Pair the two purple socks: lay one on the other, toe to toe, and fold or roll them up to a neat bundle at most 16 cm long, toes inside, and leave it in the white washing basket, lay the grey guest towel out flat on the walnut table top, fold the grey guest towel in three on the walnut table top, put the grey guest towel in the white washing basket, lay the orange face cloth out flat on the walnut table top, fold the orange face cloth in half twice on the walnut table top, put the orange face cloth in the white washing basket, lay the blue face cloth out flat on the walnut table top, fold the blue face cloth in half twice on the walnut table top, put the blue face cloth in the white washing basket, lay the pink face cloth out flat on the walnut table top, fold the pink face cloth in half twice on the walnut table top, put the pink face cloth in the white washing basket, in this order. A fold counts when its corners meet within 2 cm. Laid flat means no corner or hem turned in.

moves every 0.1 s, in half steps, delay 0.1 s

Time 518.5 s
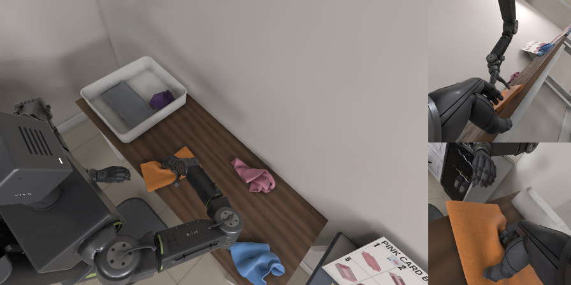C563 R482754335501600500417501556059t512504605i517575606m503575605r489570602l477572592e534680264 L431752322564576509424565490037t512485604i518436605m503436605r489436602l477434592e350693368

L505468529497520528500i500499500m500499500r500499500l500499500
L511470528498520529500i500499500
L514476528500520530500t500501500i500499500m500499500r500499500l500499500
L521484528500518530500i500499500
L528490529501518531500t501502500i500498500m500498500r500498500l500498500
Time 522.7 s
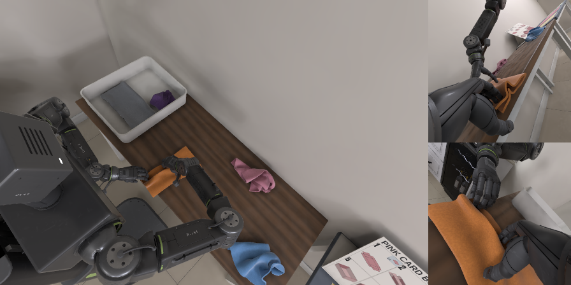C563 R482754335501600500417501556059t512504605i517576606m503575605r489570602l477572592e534680264 L449757322547588508413548486044t513488604i517433605m503432605r489433602l477432592e364702369

L501508488505496471500t500496500i500503500r500504500l500504500
L502508491505496471500t500501500i501500500m501500500r500499500l500499500
L500506493504498475500i501501500m500501500l500498500
L500504493503498482500m500501500
Lt500501500m500502500
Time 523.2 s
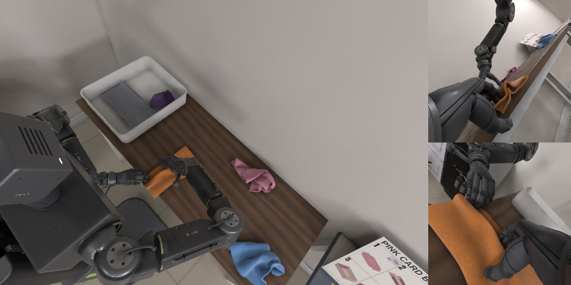C563 R482754335501600500417501556059t512504605i517576605m503575605r489570602l477572592e534680264 L450758320565575513426566486040t513486604i518434605m503433605r489435602l477432592e364707365

Li500501501
hold
hold
hold
L498502499500502497500m501502500
L500502500502502494500
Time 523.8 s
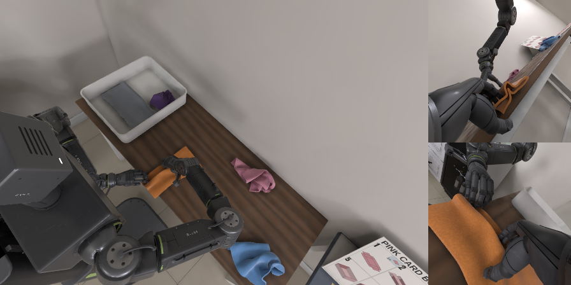C563 R482754335501600500417501556059t512504605i517576605m503575605r489570602l477572592e534680264 L450758320566574513428568486040t513487604i518434606m504434605r489435602l477432592e364707365

L500504500502502487500i499501499
L500504500503502482500t500499500i499503499r500501500l500501500
L502506501503502480500i500502499
L500504503504502478500t500500501i500501500m500501500r500501500
L500504503503504480500t500495500i500502500m499502500r500505500l500506500
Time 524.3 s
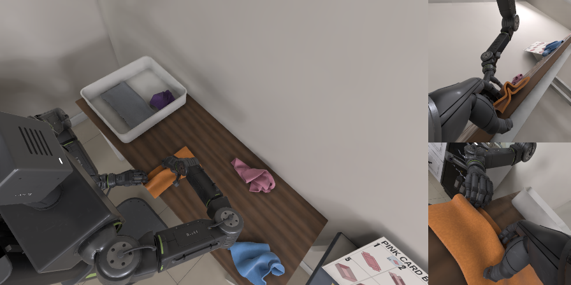C563 R482754335501600500417501556059t512504605i517576605m503575605r489570602l477572592e534680264 L450759321576563514438578489039t513486605i518435605m504435605r489436602l477433592e365709363

L500504503504504481500t500498500m499502500r500501500l500500499
L503502502503504482500t500496499r500505500l500504499e503510490
L502502501503502482500t500493499i500505500m500503500l500504500
L502500501502502484500t500501500i500501500m500501500r500501500l500502500e496510485
L502500501502502484500t500497500i500502500m500502500r500503500l500503500
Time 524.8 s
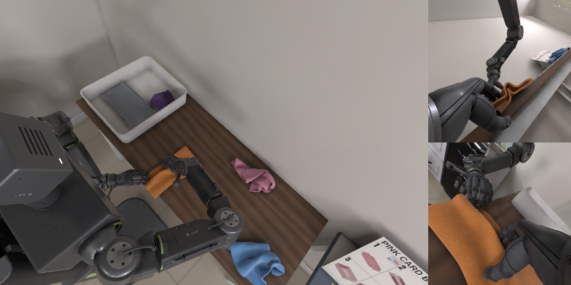C563 R482754335501600500417501556059t512504605i517576605m503575605r489570602l477572592e534680264 L451759321584553513448585492030t513480604i518437605m503437606r489440603l477439592e366711361

L502498501502502487500t500500501i500502500m500503500r500501500l500501500e494506488
L502496501502502491500t500499500m500501500r500503500l500502500
L502496501t500494498i500505499m500503499r500503500l500503500
L502494501t500496500i500505500m500505500
L503494500i500504500m500505500
